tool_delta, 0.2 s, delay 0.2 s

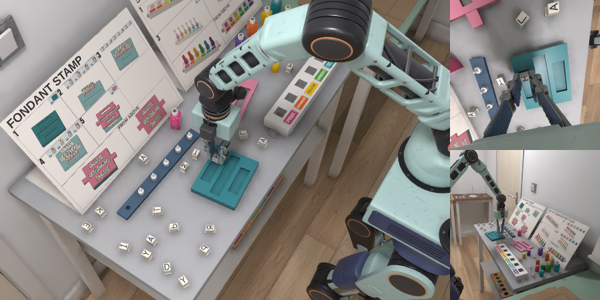R -20 1105 702, -1 100 0, 90 0 -44, 18. Base. Camera 1156, 0 84 54, 100 0 0

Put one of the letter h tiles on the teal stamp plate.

R502499509500500500494 B500500500
